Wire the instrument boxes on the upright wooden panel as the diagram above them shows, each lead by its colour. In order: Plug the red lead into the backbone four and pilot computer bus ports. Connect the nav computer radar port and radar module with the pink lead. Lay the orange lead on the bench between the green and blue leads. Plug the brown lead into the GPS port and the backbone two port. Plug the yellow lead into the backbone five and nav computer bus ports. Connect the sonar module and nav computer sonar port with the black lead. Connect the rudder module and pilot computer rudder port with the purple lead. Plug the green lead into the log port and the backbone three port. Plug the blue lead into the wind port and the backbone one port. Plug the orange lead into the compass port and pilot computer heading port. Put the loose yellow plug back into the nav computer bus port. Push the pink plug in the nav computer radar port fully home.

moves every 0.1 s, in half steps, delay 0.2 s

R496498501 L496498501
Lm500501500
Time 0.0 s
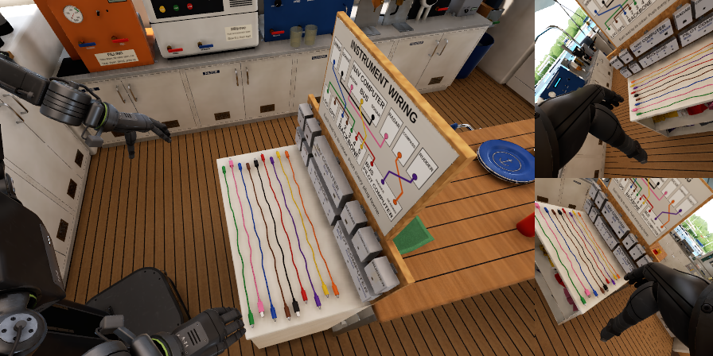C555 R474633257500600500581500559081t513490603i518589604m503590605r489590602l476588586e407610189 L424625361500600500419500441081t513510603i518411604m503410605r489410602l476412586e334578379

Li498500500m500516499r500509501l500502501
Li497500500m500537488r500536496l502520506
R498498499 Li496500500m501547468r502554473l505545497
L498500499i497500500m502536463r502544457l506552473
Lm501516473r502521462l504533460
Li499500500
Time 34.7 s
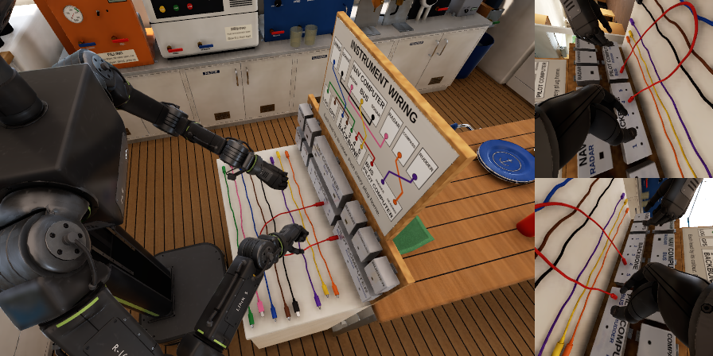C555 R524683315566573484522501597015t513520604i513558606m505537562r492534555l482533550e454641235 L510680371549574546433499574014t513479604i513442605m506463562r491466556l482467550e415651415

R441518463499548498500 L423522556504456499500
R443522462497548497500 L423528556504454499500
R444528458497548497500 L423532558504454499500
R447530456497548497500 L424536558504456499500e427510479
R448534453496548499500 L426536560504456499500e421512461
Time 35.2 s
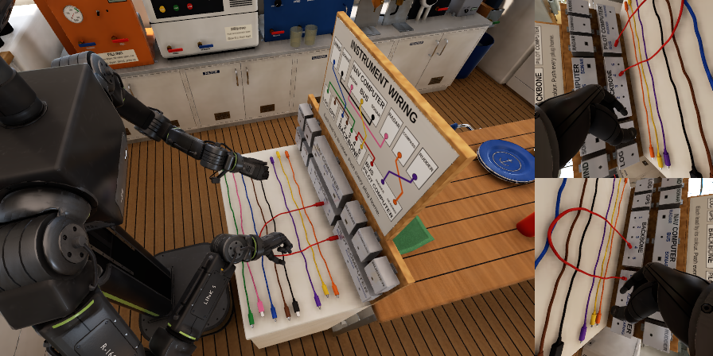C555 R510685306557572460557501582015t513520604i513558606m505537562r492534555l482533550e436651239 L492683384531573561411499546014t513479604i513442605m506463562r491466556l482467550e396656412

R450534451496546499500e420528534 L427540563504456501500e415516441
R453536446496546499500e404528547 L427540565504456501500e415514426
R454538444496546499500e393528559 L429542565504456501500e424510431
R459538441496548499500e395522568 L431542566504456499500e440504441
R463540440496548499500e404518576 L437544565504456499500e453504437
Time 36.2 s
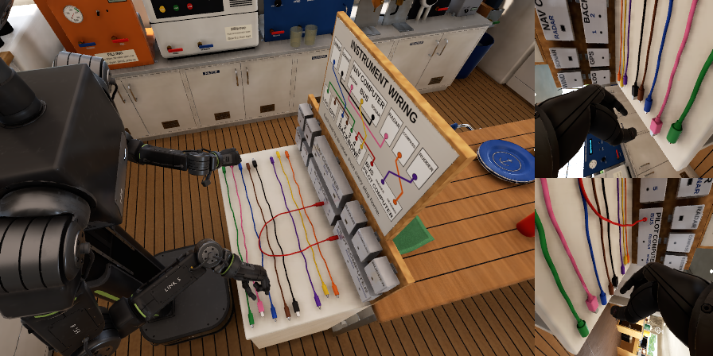C555 R493699283522570432595499530015t513520604i513558606m505537562r492534555l482533550e404659259 L463699411489570571401500484014t513479604i513442605m506463562r491466556l482467550e373659392

R497508497
hold
hold
hold
hold
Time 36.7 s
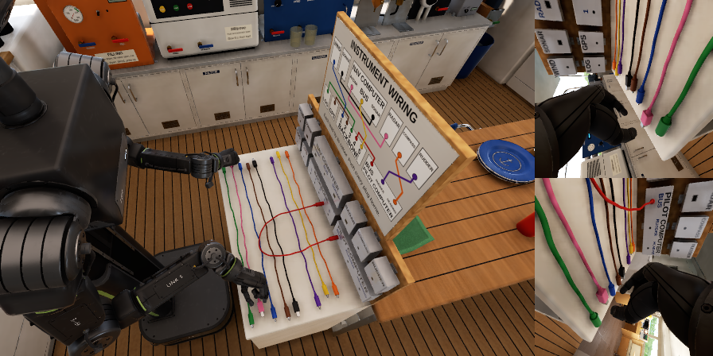C555 R492702281516569430598500522015t513520604i513558606m505537562r492534555l482533550e404660262 L462702413484569570403500478014t513479604i513442605m506463562r491466556l482467550e373659390

hold
R500500498 L500502500
R500502498
hold
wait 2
R500522498500494500500 L500524500
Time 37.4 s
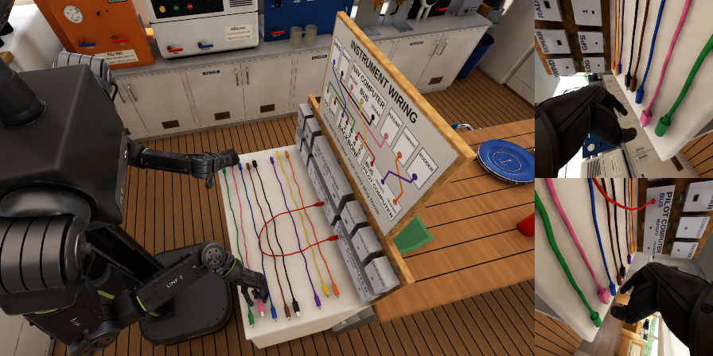C555 R492703281516569430598500522015t513520604i513558606m505537562r492534555l482533550e404660262 L462702413483569570403499478014t513479604i513442605m506463562r491466556l482467550e374659390

R502544499502490500500 L500546502499498498500
R502552499502490500500 L500556500
R500544498 L498546500
R498526500 L499526498
R498512500
hold
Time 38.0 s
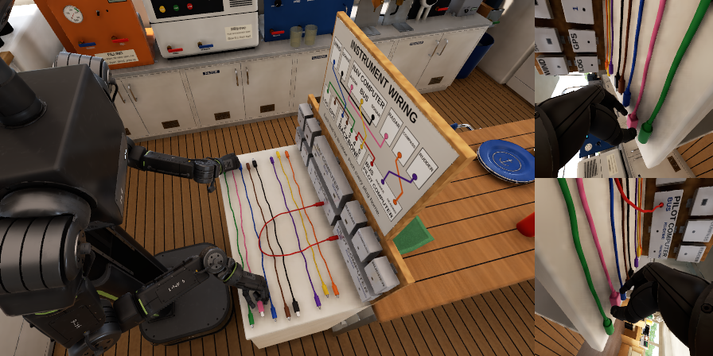C555 R493711281519570431596500527015t513520604i513558606m505537562r492534555l482533550e405660260 L462711413483570570403500477014t513479604i513442605m506463562r491466556l482467550e375660389

Lt500496500i500503500
Lt501491498i501509498m500500498r500500498l500500498
Lt502485496i502515496m500500497
Lt501494498i501507498r500500497
Lt500504501i499496501m500500497l501500498
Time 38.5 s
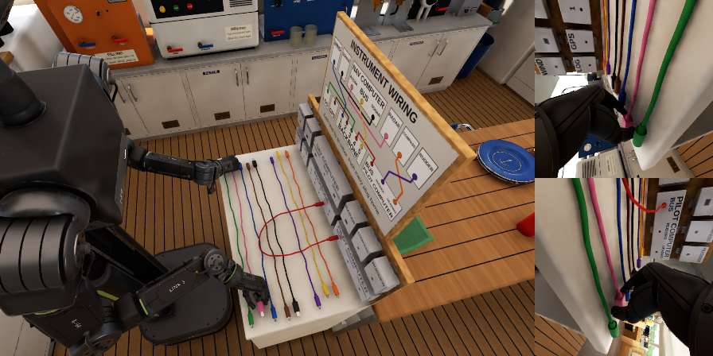C555 R493711281520570431596500527015t512521604i513558606m505537562r492534555l482533550e405660260 L462711413484570570403500477010t512476604i513444605m506463561r491466555l482467550e375660389

Lt499505501r500500498l500499498
Lt500504501m500500501r500500499l500499500
Lt500504501i500498501r500500501l500500501
Rt500504501i500495500 L500500500t501498500i501503500m499500503r500500502l500501502
Rt500504500i500494500 Lt501492499i501508499m499500500r500500501l500501500
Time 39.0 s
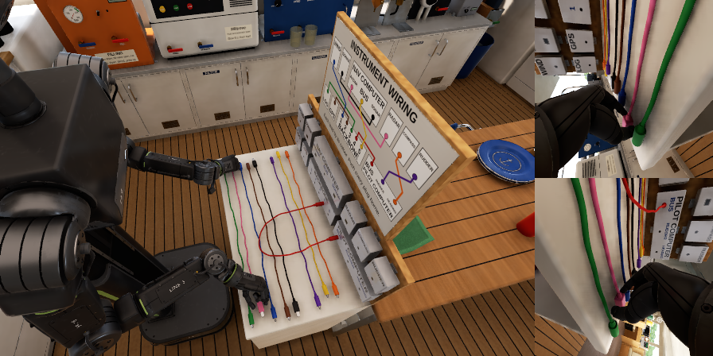C555 R493711281520570431596500527015t512521604i513558606m505537562r492534555l482533550e405660260 L462712413484570570403500477010t512477604i513444605m506463558r491466552l482466547e375660389

Rt500505500i500494500 Lt501489497i501511497m500500497r500500498l500500498
Rt501506500i501493500 Lt501488497i501512496m500500497l501499498
Ri501492500 Lm500500497l501499498
Rt500505500i501491499 Lt501493498i501507498m500500497r500500498l501499498
Rt500504499i501493498 Lr500500498
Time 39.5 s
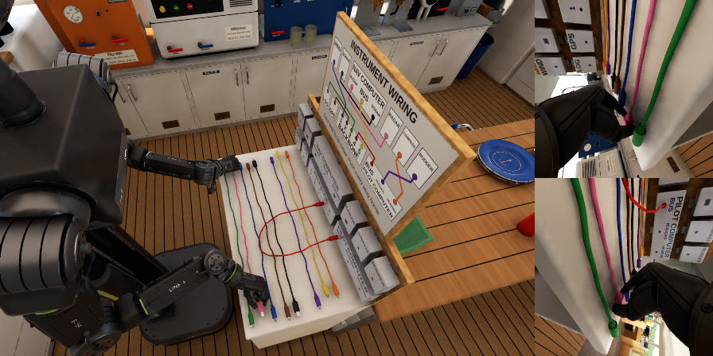C555 R493711281520570431596500527008t512525605i512554606m505537562r492534555l482533550e405660260 L462712413484570570403500477004t513472603i513448604m505463557r492466552l482467546e375660389

Rt502513495i503485494m500500499r500500499l501500499 Lm500500498r500500498l500500498
Rt503521491i505477490m500500497r500500497l501500498
Rt503524489i505474488 Lt501492498i501508498m500499498r500499498l500499499
R498496500m500500497l500500498 L500494500
R500482502t503523490m500500497r500500498l500500498 L502480499
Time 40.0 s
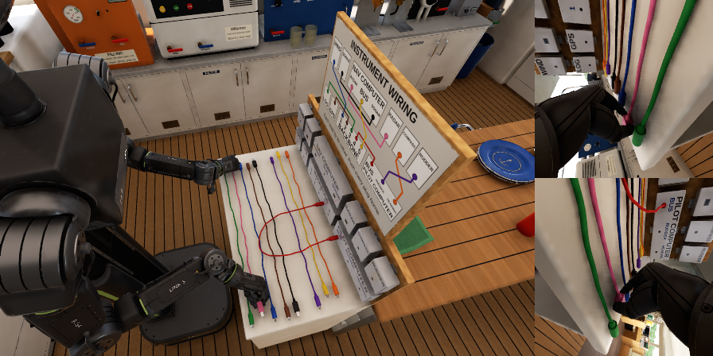C555 R493711281520570431596500527004t513528604i513551606m505537560r492534554l482533549e405660260 L462712413484570570403500477004t512472603i513448605m505463554r492466549l482466544e375660389

R506456508500498500500t502521492i504476490r500500498 L511456496500502500500
R519422515505496497500t501514495i503483493m500500497r500500498l501500498 L524422495499504496500
R530396520510492492500t501510497i502487496r500500498 L536396494495508488500
R538386521519484488500t502511496i501486495m500500498r500500498l500500498e517496473 L545384494488516481500e501494531
R542388522526478484500t503515495i502484494m500500498r500500498e520492460 L549388493484522474500t501489497i502511496r500499499e498490545
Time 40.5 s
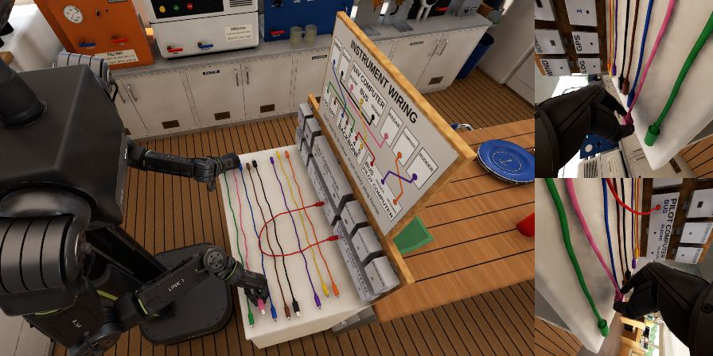C555 R494705282521570432596499528004t512528604i514551606m505537557r492533551l482533546e405660260 L464705412485570570403501478004t513472604i513448605m505462553r492465548l482465543e375660389

R542398522531474481500t503518494i503481493m500500498r500501498l500500498e522490450 L549398493481526469500t502486496i503514495
R542410522534474479500t503520493i504479492m500500498l500501499 L549412491479528466500t502484495i503516494
R540422522534474479500t503522492i503477490l500501499 L545422490479528466500t502482493i503518493
R538432523534472479500t504524490i502475488r500501499 L545432490479528466500t503480492i503520491
R536442523534472479500l500501499 L544440488479528466500i503521491
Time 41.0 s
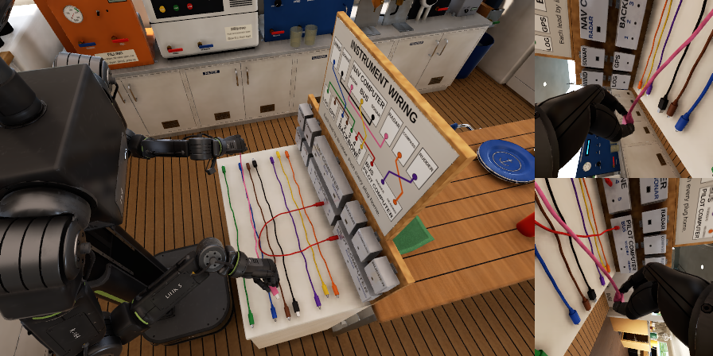C555 R504681288539579453589480541004t512528604i514550606m505537553r492534548l482534544e409658251 L476682410511579560402519493004t513471604i514448605m505462553r492464547l482465543e375658399

R536448523534472479500 L544448488479528466500t503480491
R534456522534474479500r499501499 L542456487480528464500t503479491l500500499
R533460524534474479500 L541462485480528464500
R531468526534472479500 L541468485479528466500
R531472526534472479500 L541474485479528466500
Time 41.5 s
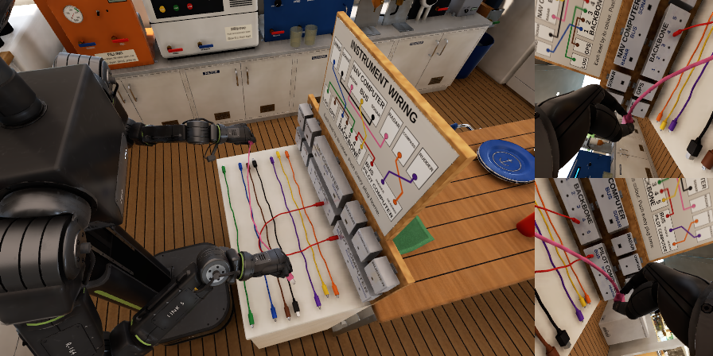C555 R513670295558580482575457550004t513528604i513550606m505537553r491535547l482535543e414655242 L487670407542580542410543508003t513471604i513449605m505462552r492464547l482465543e375655408

R531478526536472480500 L541478483479528466500
R531482526536474480500 L539484483479528466500
R531488526536474480500 L540488481479528466500
R528492527534472479500 L540492481477528466500
R528496527534472479500t503522491i505477490m500501500r500501500 L540496481477528466500
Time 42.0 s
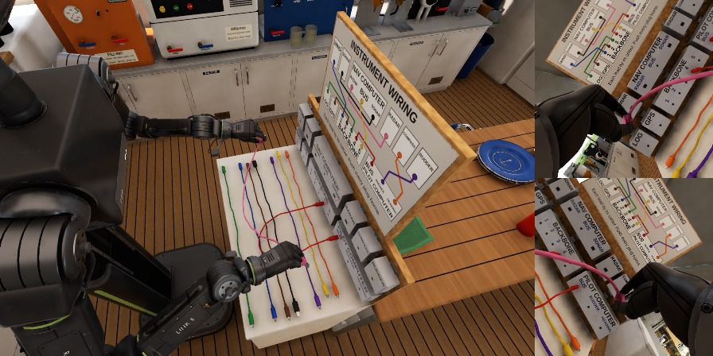C555 R520664301569571514557434549004t513528604i513550606m505537553r491536547l482535543e419653238 L497664403567572520426565517003t513471604i513449605m505462552r492464547l482465542e377653413

R526500529533472481500i505477489 L538502480479528466500
R528504529533474481500 L538504478479528466500t502481492i503519492
R526508529534474479500t502519493i503481492 L538508478479528466500i504520492
R526510531534474479500t501513496i502487495m500500499 L539510476479528466500t502483493i503518493
R526514531534472479500 L539514476479528466500t502484494i503517493
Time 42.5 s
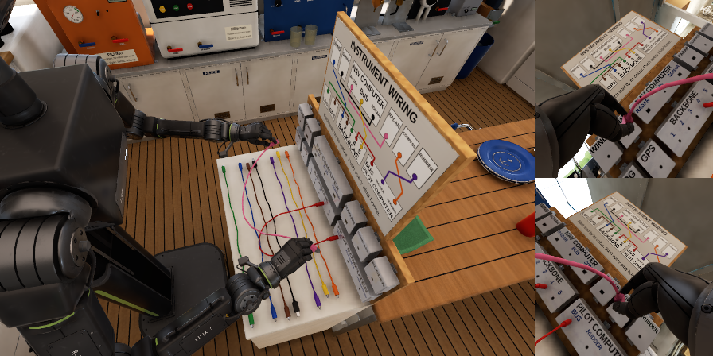C555 R527664309573553543537416540004t513528604i513550606m505538553r491536547l482535543e426654240 L506664397584554494448583518003t513471604i513448605m505462552r492464547l482465542e385655413

R528516531533472481500t502515495i503484494 L539516476479528466500t502483494i503518493
R528518531533472481500t502518493i503482493 L540518477479528466500t503481492i504520491
R528520531533472481500t503520492i504480492m500500501 L540520479479528466500t503479492i504521491
R528522531533474481500t502522491i504478490 L540522481479528468500t503479491
R530522530533474481500t503524490i505476489 L539524483479528468500
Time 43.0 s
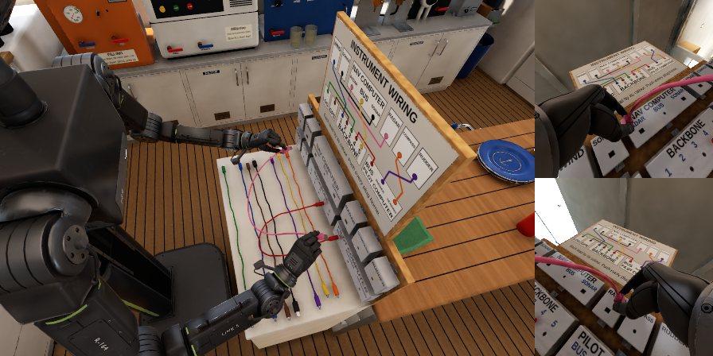C555 R533666316568529568517404523004t513527604i513550606m505538552r491536547l482535543e439656250 L515666392591529470474596512003t513471604i513449605m505462552r492464547l482465542e401657410

R529520525531476481500 L537522484480526471500
R524516520524478485500 L531514491485520476500
R516508512517484490500 L520508494490514483500
L509502498496508491500
hold
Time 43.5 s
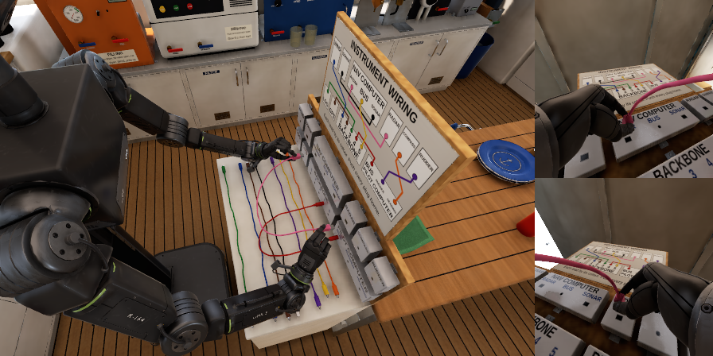C555 R539670322556503583502400502004t513528604i513550606m506538553r491536547l482535543e458653267 L523670388587504451497600501003t513471604i513449605m505462552r492464547l482465542e425653403

Rt502519493i503480492 Lt502485494i502516494
R496498499500500500500t501512497i502487496m500500499 Lt501492497i501509497r499499500
Rt501511497 Lt501492498
Rt505511497i494488495 Li501508498
Rt507512496i499488495
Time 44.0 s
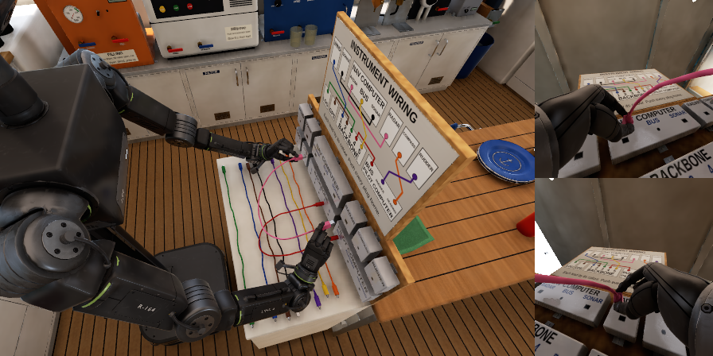C555 R539670323554500584500400500003t510528604i521549606m506538553r491536547l482535543e460652269 L524670388586500449499600500004t512472604i513449605m505462552r492464547l482465542e428652403

hold
hold
R496496499t501513496i502489497m500500501 L494496499
hold
R496496499 L496496499
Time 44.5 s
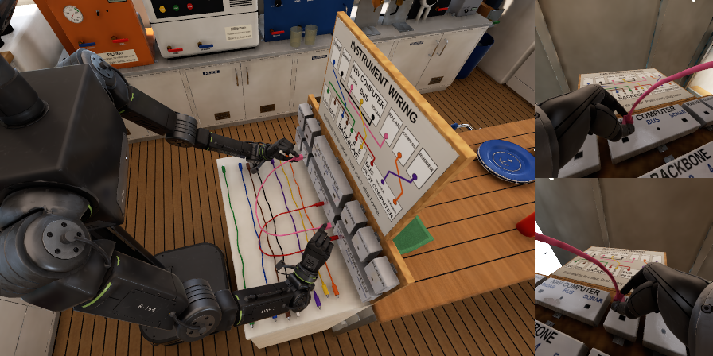C555 R539670323554500584500400500005t515527605i513550606m506538552r491536547l482535543e460652269 L524670388586501449499600500004t512472604i513448605m505462552r491464547l482465542e428652403

hold
Rt500512496i502487495
hold
hold
L496496499
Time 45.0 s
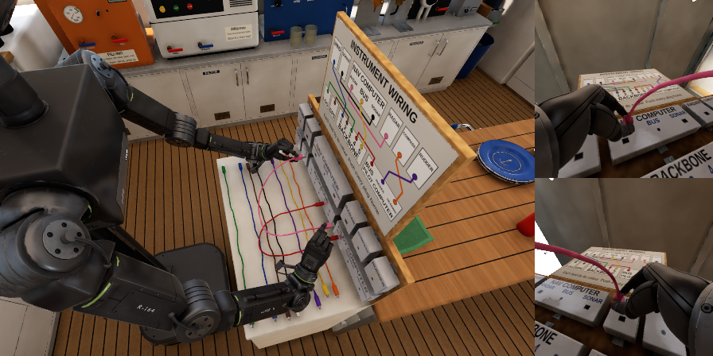C555 R539670323554500584500400500005t515527605i513551606m506538553r491536547l482535543e460652268 L524670388586501449499600500004t512472604i513448605m505462552r491464547l482465542e427652403

R498496500e500504500 Le498506500
Re495514495 Le491514502
Re489526487 Le486524505
Re486534480 Le481534510
Re485540476 L498496500e478540513
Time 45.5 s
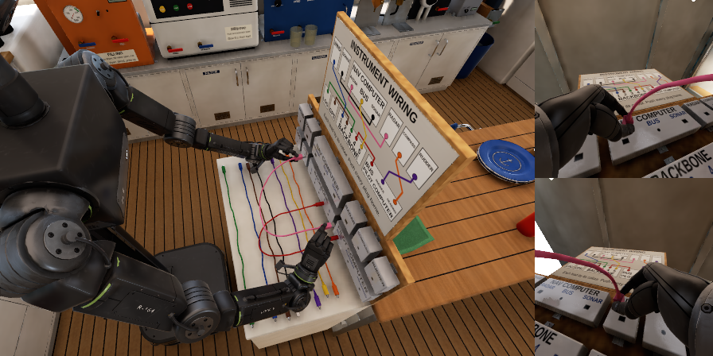C555 R539670323554500584500400500005t514527605i513550606m506538553r491536547l482535543e458654267 L524670388586501449499600500004t512472604i513448605m505462552r491464547l482465542e426654403

Rt499512496i501488496e486546474 Le476546515
Re486550474 Le477550517
Re486552474 Le477552517
Re487552476 Le479552518
Re491552477 Le484550517
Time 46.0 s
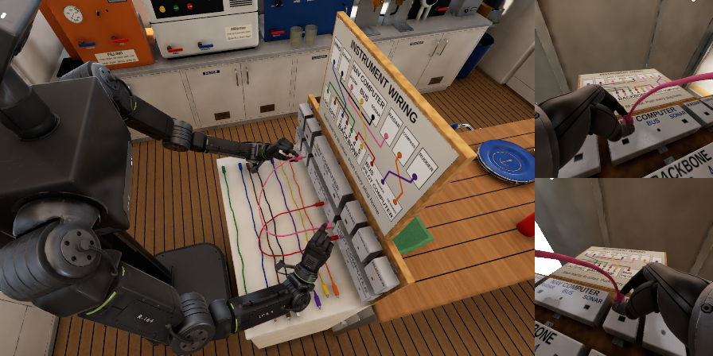C555 R539670323554500584501400500005t513527604i513551606m506538553r491536547l482535543e455664261 L524670388586501449499600500004t512472604i513448605m505462552r491464547l482465542e420664407

Re492550480 Le486550515
Re494548480 Le489550514
Re496548483 Le490548514
Re498546483 L498500500e490546514
Re499542485 Le495542513
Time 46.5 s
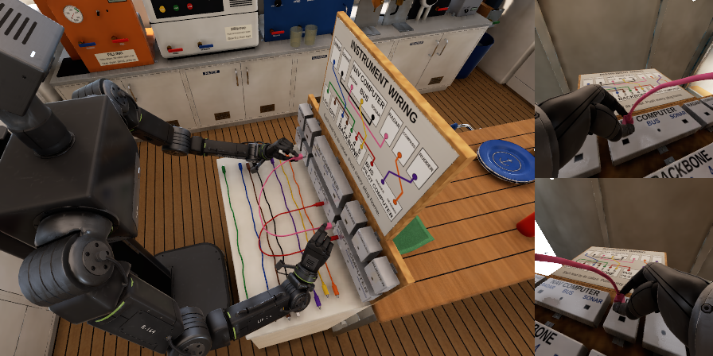C555 R539670323554500584500400500005t512527604i513551606m506538553r491536547l482535543e453674256 L524670388586501449499600500004t512472604i513448605m505462552r491464547l482465542e416675410

Re500534490 Le496534509
R498500500e502526492 Le498526508
Re503518497
L496500499
hold
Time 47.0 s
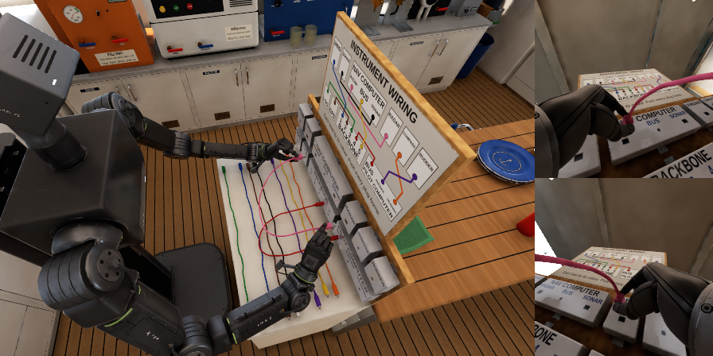C555 R539670322554500584501400500005t512527604i513551606m506538553r491536547l482535543e452681254 L524670388586501449499600500004t512472604i513448605m505462552r491464547l482465542e415682413

hold
hold
R515502506502500500500 L519502505496504499500
R533504510 L537504509497506497500
R542504512504498501500t502513496 L547504511495506497500
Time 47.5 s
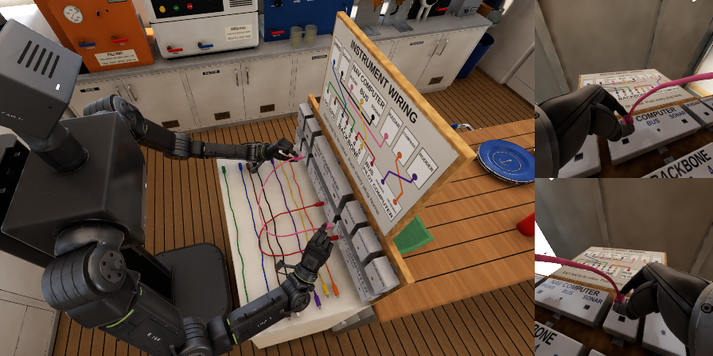C555 R539670323554500584500400500005t512527604i513551606m506538553r491536547l482535543e452682254 L524670388586501449499600500004t512472604i513448605m505462552r491464547l482465542e414682413

R537504509 L541506510496504499500t502490497i502510497
R521500505 L523502506
L508498502500502500500t502491497i502509497
L498498500i501509497
hold
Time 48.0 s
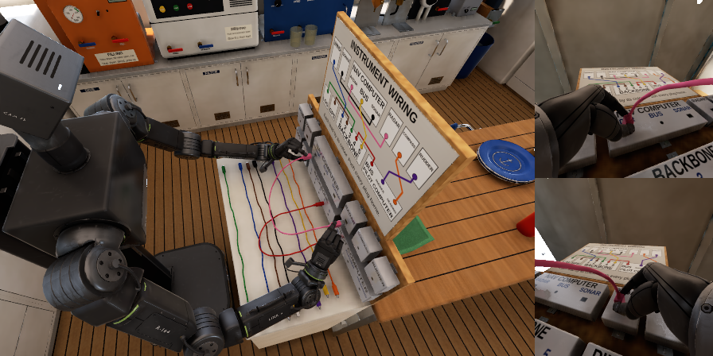C555 R547671325553499585501400498005t512527604i513551606m506538553r491536547l482535543e459680259 L532671390584498446501600497004t513472604i514448605m505462552r491464547l482465542e425680411

hold
hold
hold
R498500500
hold
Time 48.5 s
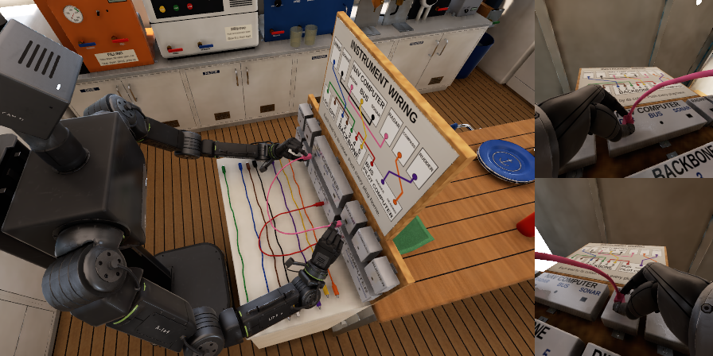C555 R547671325553499585501400498005t512527604i513551606m506538553r491536547l482535543e459680259 L532671390584498445501600497004t513472604i513448605m505462552r491464547l482465542e425679411

R500500500
hold
hold
hold
hold
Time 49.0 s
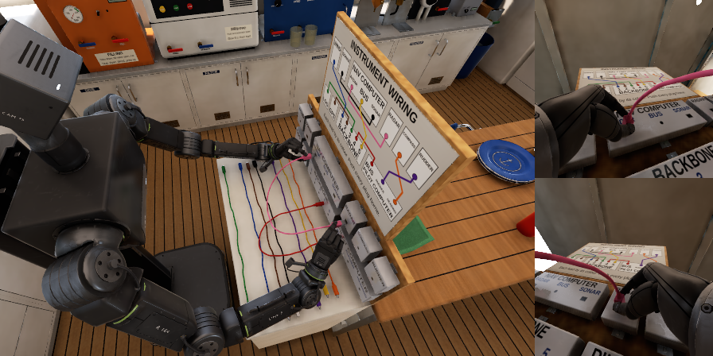C555 R547671325553499585501400498005t512527604i513551606m506538553r491536547l482535543e459680259 L532671390584498445501600497004t513472604i513448605m505462552r491464547l482465542e425679411

hold
R500496500 L500496500
R502494500501502502500 L504494501
R503492503 L506494501
R503494503 L506494501
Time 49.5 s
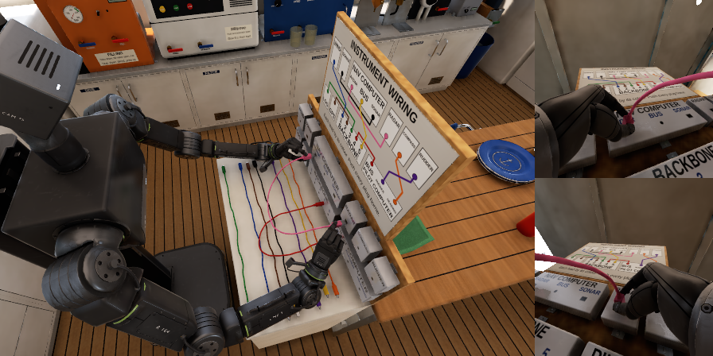C555 R547671325553499585501400498005t512527604i513551606m506538553r491536547l482535543e459680259 L532671390584498445501600497004t513472604i513448605m505462552r491464547l482465542e425679411

R505496503500500500500 L506496501
R508498502 L508498502
hold
R504500501
Rt502515495i503486495 Lt500488496i502510497
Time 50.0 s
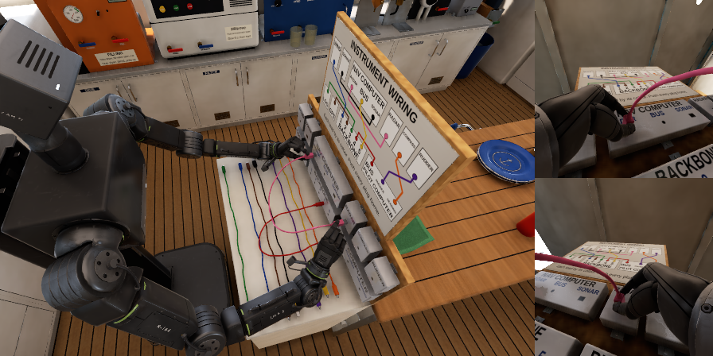C555 R549670325554499584502400498005t513527604i513551606m506538553r491536547l482535543e460679260 L533670390584498445501600497004t514472604i513448605m505462552r491464547l482465542e427678411

Rt502518494i503484494 Lt500486495i502513496
Rt502520493i503482493 Lt500483494i502515494
Rt502522491i503479491 Lt500482493i502518493
Rt502523490i504477490 Lt501480492i503520492
Rt502524489i504476489 Lt501479491i504520491
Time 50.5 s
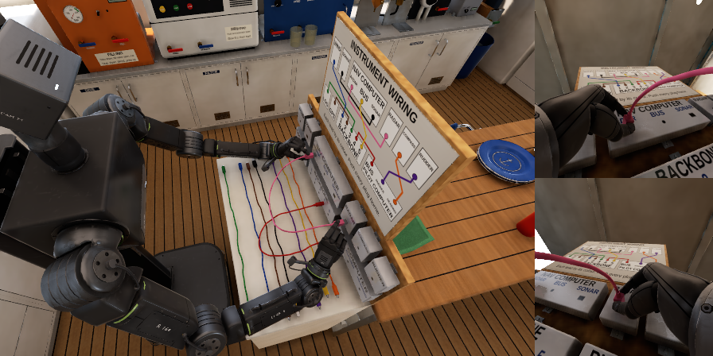C555 R549670325554499584502400498004t514528604i513551606m506538553r491536547l482535543e461679260 L534670390584498445501600497004t514472604i513449605m505462552r491464547l482465542e427678411

Ri505476489
Rt502523490
hold
hold
R502502500t503527487i506472486 L504502501t502476489i505524489
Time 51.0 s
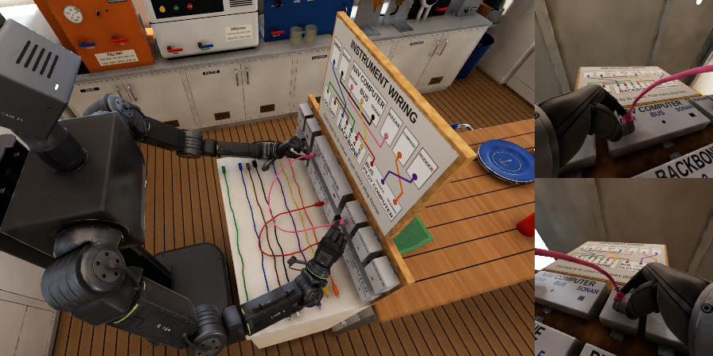C555 R549670325554499584502400498004t514528604i513551606m506538553r491536547l482535543e461679260 L534670390584498445501600497003t513471604i513449605m505462552r491464547l482465542e428678411

R504502501t503531484i506469483 Lt502472485i505528485
R508504502t503532483i507468482 L508504502t502471485i506529485
R512506503 L512504501500500500500i506529484
R516508504 L516506502
R519508505 L520508503
R521508505 L521508505
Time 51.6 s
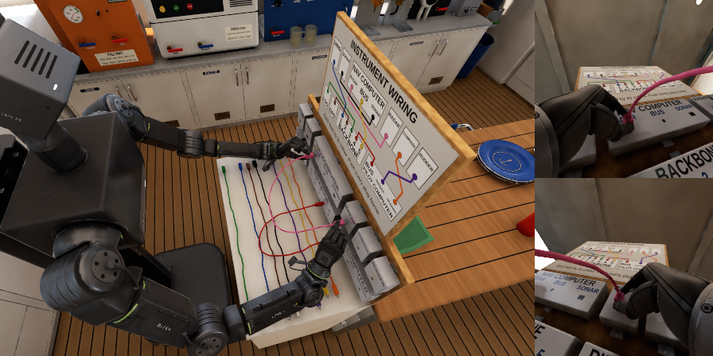C555 R550670325554499584501400497003t513529604i513551606m506538553r491536547l482535543e462679262 L535671390583498445501600497002t513471603i513449605m505462552r491464547l482465542e430677410

R525510508 L525508506
R529510509 L527508506
R529510509 L529508507
hold
Rt503530484i507466480
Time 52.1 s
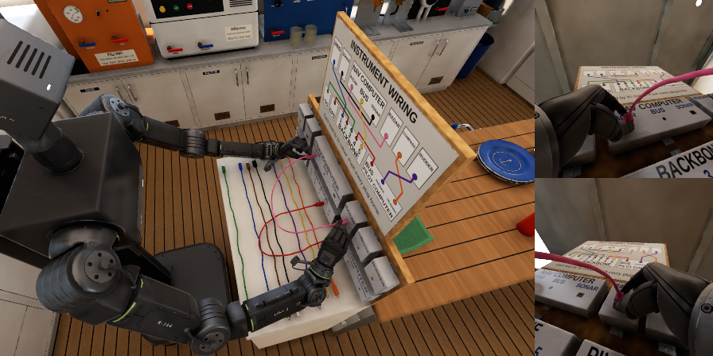C555 R552671326553498585500400497003t514530604i513551606m506538553r491536547l482535543e465677264 L536671391583497445502600497002t514470603i514448605m505462552r491464547l482465542e434676409

R512506503 L510504500t502473486
R504502501 L502500499
R502502500
L502500500
hold
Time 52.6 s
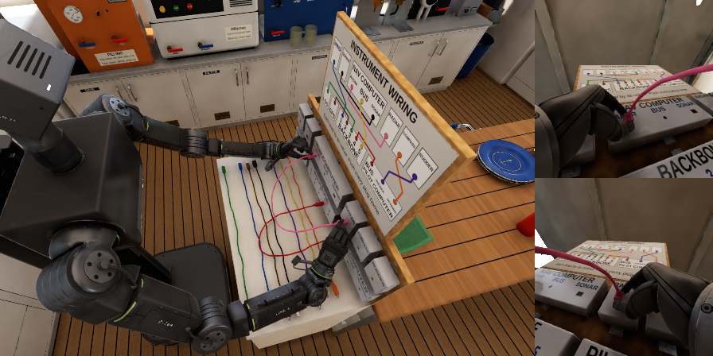C555 R552671326553498584501400497003t515530603i513551606m506538553r491536547l482535543e465677264 L536671391583497445502600497002t514470603i514448605m505462552r491464547l482465542e433676409

hold
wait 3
Rt501516494i503481493 Lt501485494i502516494
Rt501500500i500499500 Lt501500500i500501500
Rt500499500i500501500 Lt500501500i500499500
R503502503t499498500i499501500 Lt500501500i501499500
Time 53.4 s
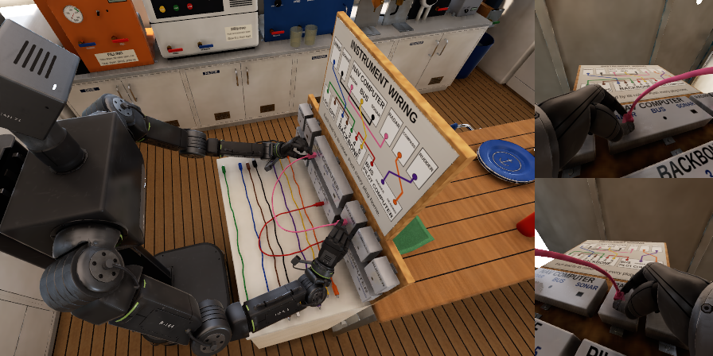C555 R552671326554499584501400497003t514529604i514552606m506538553r491536547l482535543e464678263 L536671391583498445501600497003t514471603i513448605m505462552r491464547l482465542e432677410

R501500502500500500500t499498500i499501499 Lt499502500i500499500
Rt500497500i500501499 Lt499503500i500499500
Rt499495500i500503499m500498503r500499503l500499503 Lt500503500i500498500
R496498499t499495500m500499503
Rt499496501i500501500m500498506r500498506l501498505
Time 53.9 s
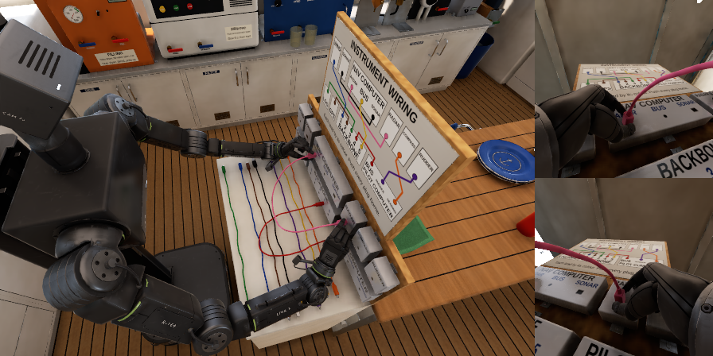C555 R553671326554499584501400498009t514525604i513557606m506538553r491536547l481535543e464678263 L537671391584498445501600497008t514474603i513444605m505462552r491464547l482465542e431677410

Rm500500505r500500503l500500503 Lt500503501i500501500m500501504r500502502l501502502
R487498493m500500505r500501503 L486498499t499503501m500500505r500501503l500502504
R469496484t499500500r500500502l500500501 L467496500i499500500m500500505r500502505l500501503
R455494473498502501500r500500502l500500501 L450494504503498503500t499502500m500500503r500501503l500501505
R448492467490508506500m500500502 L440490510506492508500t499501500m500500502r500500502
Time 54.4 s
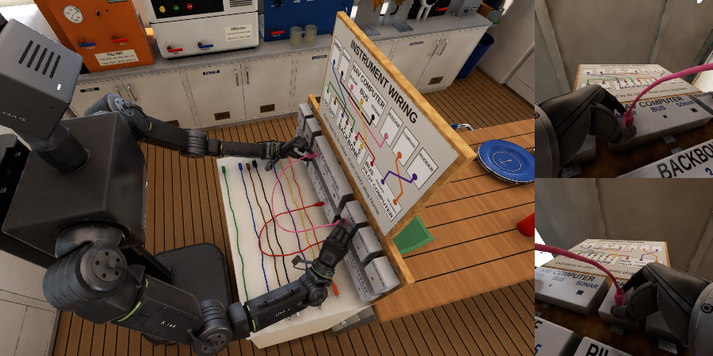C555 R551671325554499584502400498014t513521605i513558606m506536561r491535553l481534548e462678261 L535671391584498445500600497012t514477604i513443606m505463557r491465550l482467545e429678410

R455492467483514510500r500499501l501500501 L445492514510486517500m500500502r500500502
R464494471478518515500r500499501 L456494514513482522500
R474496473474520516500 L466498514516480526500m500500502r500500502l501500501
R481500475473522518500 L472500516518478527500m500500502
R485502476471522518500l500499501 L475502517518476527500r500500502
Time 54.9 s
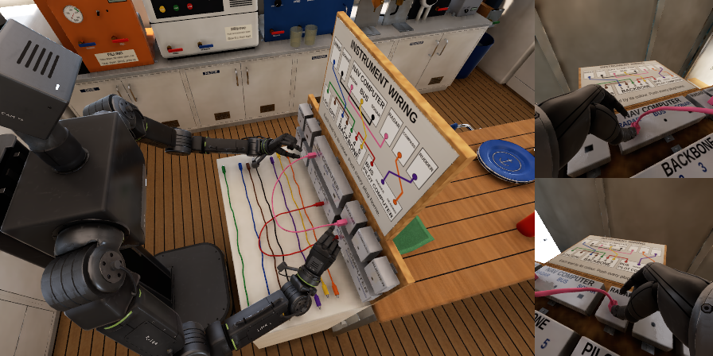C555 R543670318561514578510401509013t513521605i513558606m506536563r491534555l482534549e450681248 L525670394588512454488599505013t513478604i512443606m505463560r491466553l482468549e412680417

R487502478471524518500 L479502518518476527500m500500502
R488502481474522514500 L482504514517478525500
R492502484481518512500 L487504513514484520500
R495502488488510507500 L492502508509490514500
R497502495493506504500 L497500505504494507500
